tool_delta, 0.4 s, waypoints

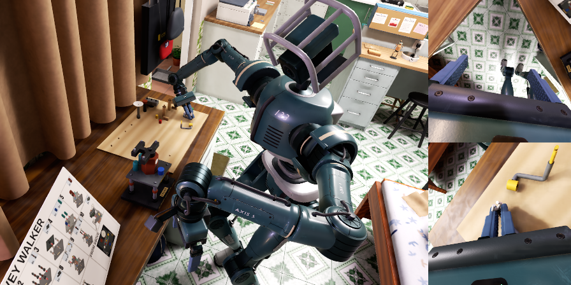R 14 899 1330, 49 73 -47, -81 18 -56, 7. L 25 639 414, 0 100 0, -37 0 93, 110. Base. Camera 930, 9 62 78, 99 -15 0

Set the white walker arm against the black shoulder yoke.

R514498485500499500493 B500500500
